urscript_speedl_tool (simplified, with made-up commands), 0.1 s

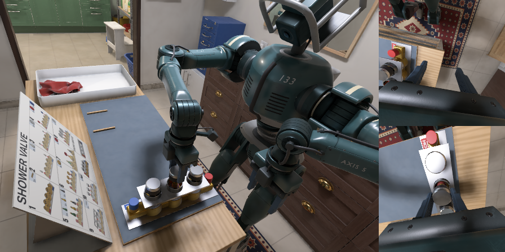R 31 501 445, 0 100 0, 49 0 -87, 42. L 256 474 363, 1 100 0, 49 0 -87, 70. Base. Camera 649, 8 59 80, 99 -13 0

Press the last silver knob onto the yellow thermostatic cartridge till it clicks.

right: speedl(in_tool([0.000, 0.000, 0.000, 0.00, 0.00, 0.00]), a=5)
right: rq_move(182)
left: speedl(in_tool([0.000, 0.000, 0.000, 0.00, 0.00, 0.00]), a=5)
left: rq_move(93)
set_base([0.000, 0.000, 0.00])
